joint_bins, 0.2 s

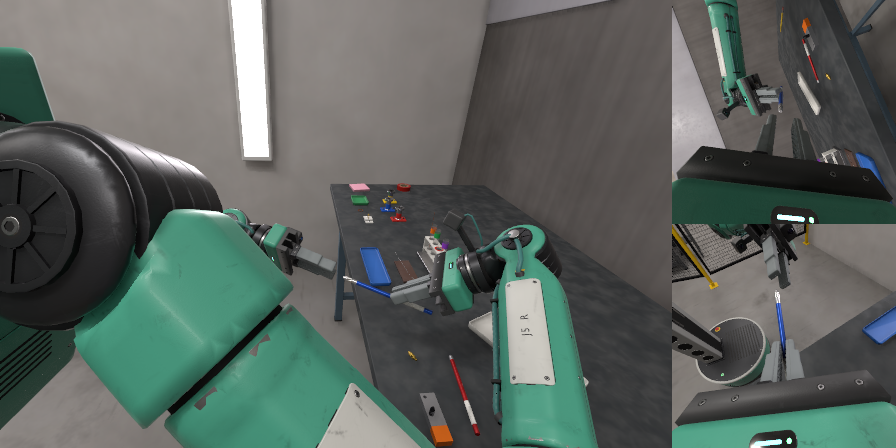R joints -26 48 43 108 -70 98 -76, 360 -494 156, 22 77 -60, 97 -25 3, 7. L joints 39 -8 -65 84 -95 42 -170, 402 -362 167, -24 -95 -19, 52 4 -85, 22. Torso joints 657. Camera -98 -409 517, 89 7 -45, 10 -99 5

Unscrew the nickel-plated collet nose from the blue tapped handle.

128 128 128 128 128 128 128 0 128 127 127 127 127 127 129 50 128
